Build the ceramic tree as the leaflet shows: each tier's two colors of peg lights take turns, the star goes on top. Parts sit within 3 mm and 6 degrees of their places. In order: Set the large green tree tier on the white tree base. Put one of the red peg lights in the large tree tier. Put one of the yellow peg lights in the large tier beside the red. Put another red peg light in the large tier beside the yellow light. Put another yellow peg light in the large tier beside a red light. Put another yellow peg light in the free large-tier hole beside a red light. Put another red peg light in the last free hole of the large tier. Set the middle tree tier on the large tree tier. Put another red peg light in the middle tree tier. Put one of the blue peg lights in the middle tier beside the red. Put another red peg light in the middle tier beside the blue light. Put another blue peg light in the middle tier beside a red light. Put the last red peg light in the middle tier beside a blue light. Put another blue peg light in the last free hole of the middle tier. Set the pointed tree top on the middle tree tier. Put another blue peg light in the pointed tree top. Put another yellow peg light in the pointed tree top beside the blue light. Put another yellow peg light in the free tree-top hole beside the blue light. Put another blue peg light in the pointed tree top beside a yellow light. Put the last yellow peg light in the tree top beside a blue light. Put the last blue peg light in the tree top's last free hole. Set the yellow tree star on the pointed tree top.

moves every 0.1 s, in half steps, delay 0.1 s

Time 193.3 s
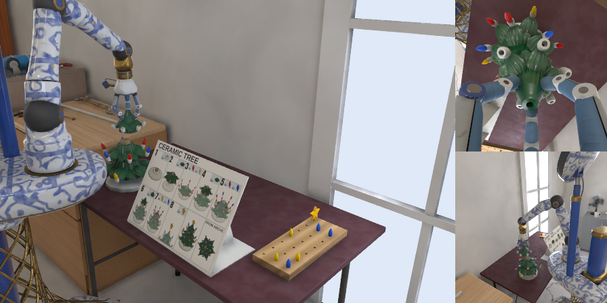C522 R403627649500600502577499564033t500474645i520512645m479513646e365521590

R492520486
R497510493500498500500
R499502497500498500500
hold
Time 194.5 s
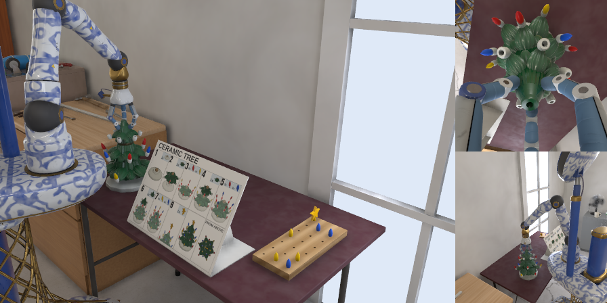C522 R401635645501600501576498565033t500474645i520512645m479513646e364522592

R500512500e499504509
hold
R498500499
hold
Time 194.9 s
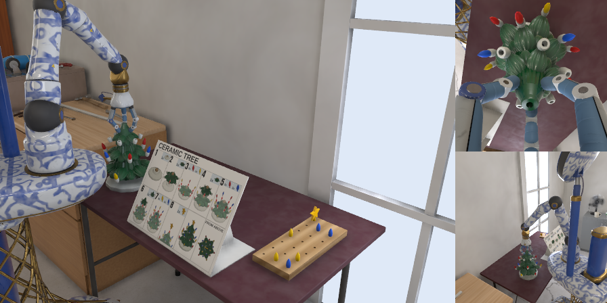C522 R401638645501600501576499565033t500474645i520512645m479513646e364523594

hold
R500502500t500523489i476484485m526481483
Rt500508497i491494496m510493496
Rt500499500i501500500m500500501
R500500500t500499500i501501500m499501500
R500496500t500499500i501501500m499501500
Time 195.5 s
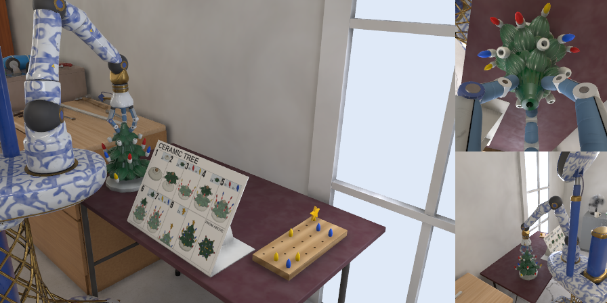C522 R400638645501600501576498565037t500472646i521513645m477514646e363523594

R500492500t500499500i501501500m498501500
R500478500t500495500i506503500m495502500
R500464500t500494500i507504501m494502500
R501454498i507503501m495502500
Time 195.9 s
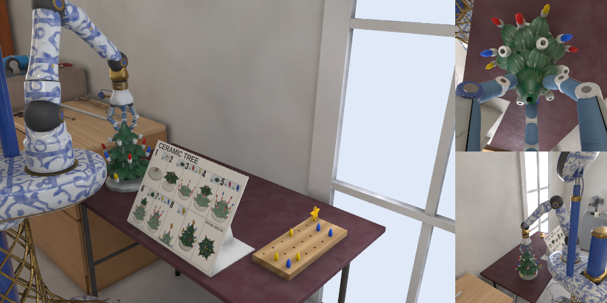C522 R400634645501600501576498565043t500469646i524514646m474516646e363522592

R501452498i504502501
R500460500
R499474502
Rt500500501
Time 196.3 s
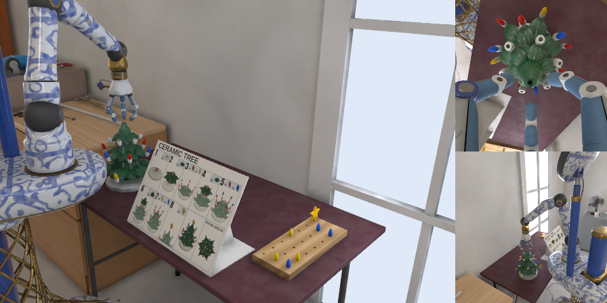C522 R400625645501600501576498565052t500466646i529517647m471517646e363519585

R502496501i501500500
hold
hold
R500492500
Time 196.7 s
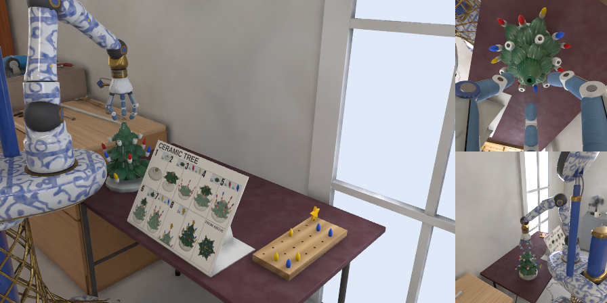C522 R401624645501600501576498565052t500466647i530517647m471517646e363519585

R500482500
R498476499
R500478500
R500486500
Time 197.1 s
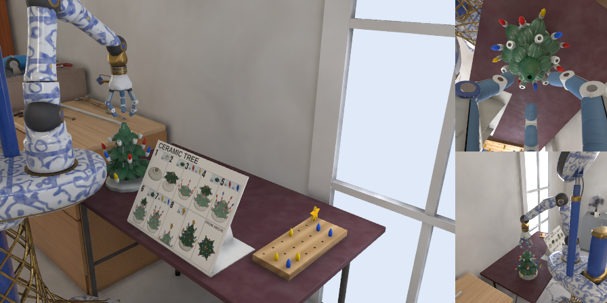C522 R400620645501600501576498565053t500466647i530517647m471517646e364519583

hold
hold
hold
B501496500
B503486500
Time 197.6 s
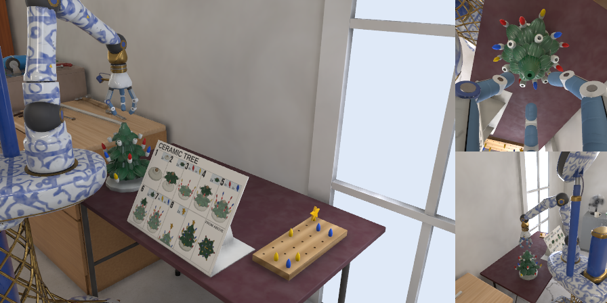C522 R400619645501600501576498565053t500466647i530517647m471517646e364518582

R502500497 B506472500
B508459500
B510450500
B511445500
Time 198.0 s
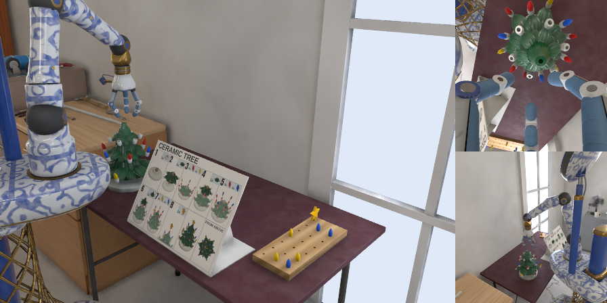C522 R409620633501600501576499565053t500466647i530517647m471517646e373518568

B512444500
B511448500
B509456500
B507468500
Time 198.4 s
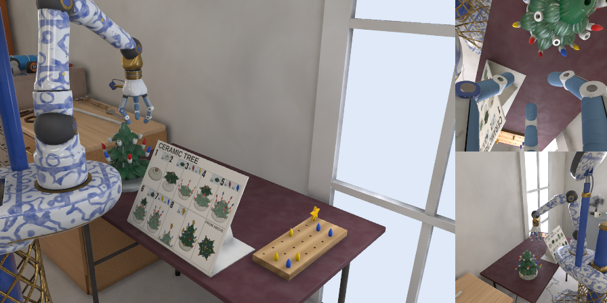C522 R421619615501600501576498565053t500466647i530517647m471517646e384518553

B504482500
hold
hold
hold
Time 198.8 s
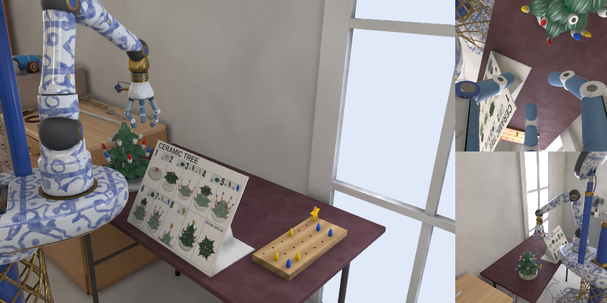C522 R427620608501600501576498565053t500466647i530517647m471517646e390518545

hold
hold
hold
R509490501t500503500i498499500m501499500
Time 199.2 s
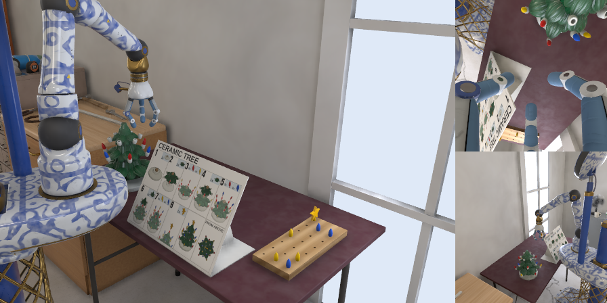C522 R426620608501600501576498565053t500466647i530517647m471517646e389518546

R522476502t500509500i493496500m506496500
R538466500t500506500i495497500m505497500
R553458496t500504499i494497499m506497499
R573452485t500502500i498499500m501500500
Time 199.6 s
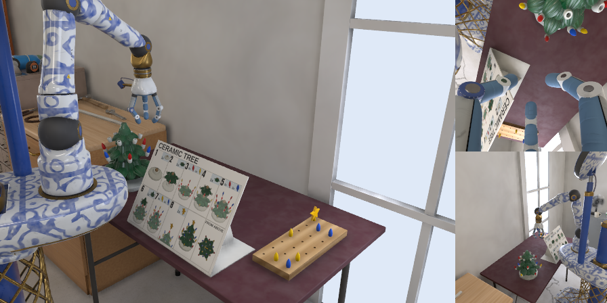C522 R431615608501600501576498565042t500472647i526515647m474515646e390518546

R588452473t500505500i496498500m504498500
R596460461t500504500i496498500
R597470453
R595478447t500502499
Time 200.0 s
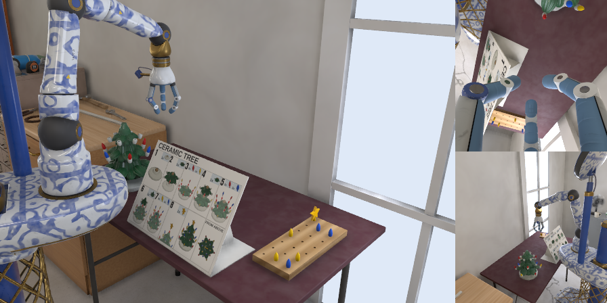C522 R449605603501600501576498565034t500476647i522513646m478513646e395519546

R595482444t500506498i494497498m506497498
R594490439t500501500i499500500m500499500
R593494436498498499500t500503499i496498498m504497498
R590500434t500497501i502501501m498501501e542518524
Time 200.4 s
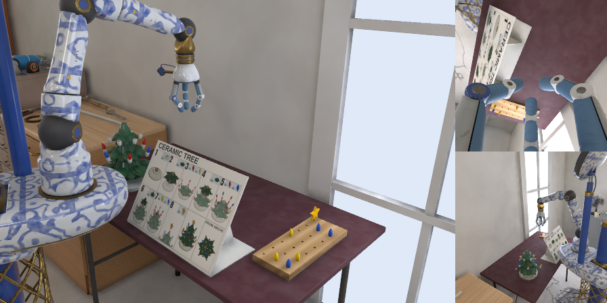C522 R472601589501600501576499565026t500480646i518511645m481511646e404522550

R588504433m499501501
R586508432
R586512429
R584516428500500500500
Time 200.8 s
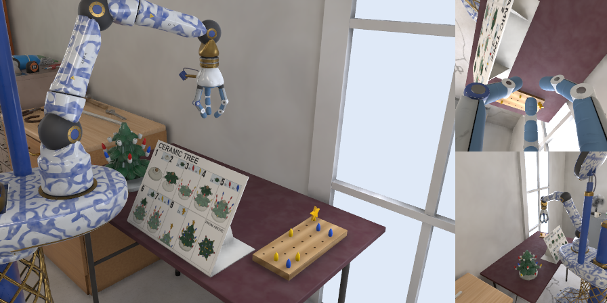C522 R492602574501600501576499566029t500477646i519511646m480511646e416527554

R584518428
R582522427
R578528426
R576532425e569542489
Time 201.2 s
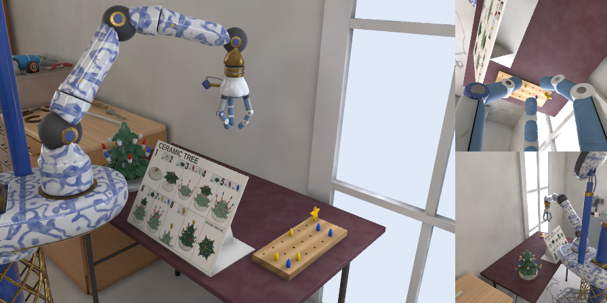C522 R508606561500600501575499566029t500477646i519511646m480512646e428532554

R574534424e570548483
R572538425e569550473
R570544424499498497500e569554466
R566550426e567556462
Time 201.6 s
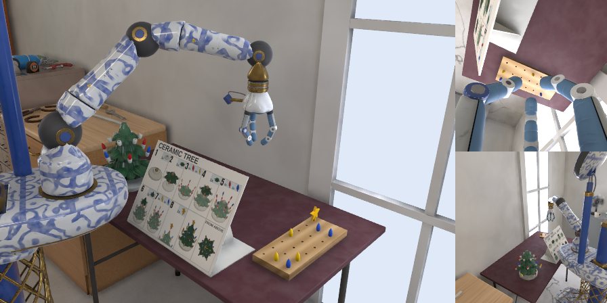C522 R525613544500600501575499566029t500477646i519511646m480512646e444543549

R563554427
R559558426
R555564428
R549570431
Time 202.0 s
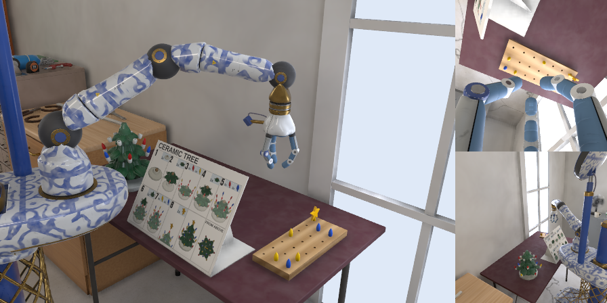C522 R540627526500600500575499566029t500477646i519511646m480512646e461561536

R542576434
R534584436
R526590441
R517594447500498500500
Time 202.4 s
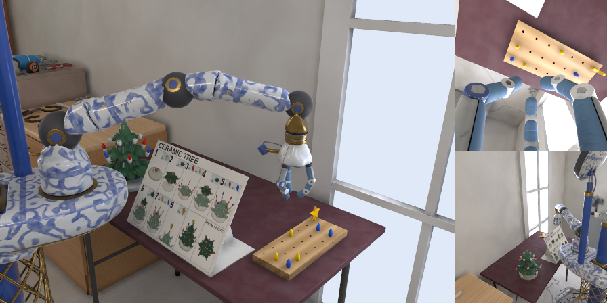C522 R548642513501600500575499566029t500477646i519511646m480512646e468574527

R507598452
R497600460
R489596469
R484580480
